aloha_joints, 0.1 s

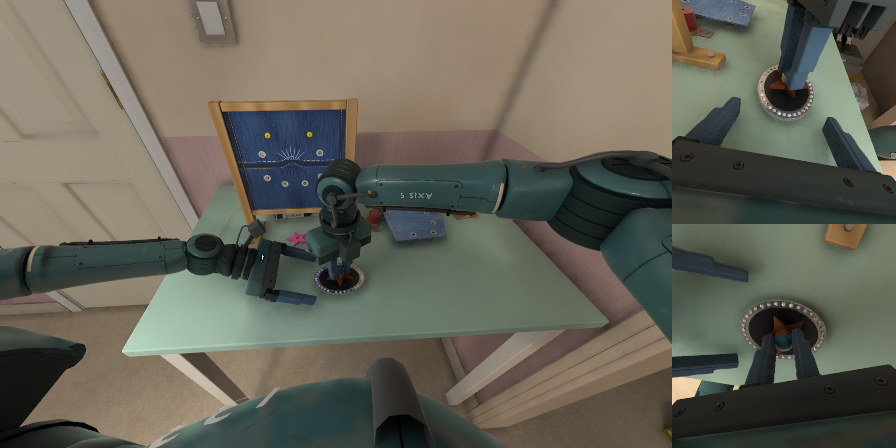R joints 94 3 -99 88 -86 81 -137, 410 68 38, 0 -1 -100, 66 -75 0, 21. L joints 62 71 -92 117 146 -24 92, 395 128 19, 22 -89 -40, -97 -24 0, 98. Torso joints 257. Base. Camera 112 16 433, 74 15 -66, 19 -98 0
[1.090, 1.234, -1.613, 2.037, 2.556, -0.416, 1.602, 0.89, 1.641, 0.048, -1.735, 1.528, -1.494, 1.419, -2.394, 0.19, 0.257, 0.000, 0.000, 0.000]

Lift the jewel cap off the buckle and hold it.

[1.090, 1.234, -1.613, 2.036, 2.556, -0.417, 1.602, 0.89, 1.627, 0.048, -1.726, 1.526, -1.504, 1.429, -2.813, 0.00, 0.257, 0.000, 0.000, 0.000]
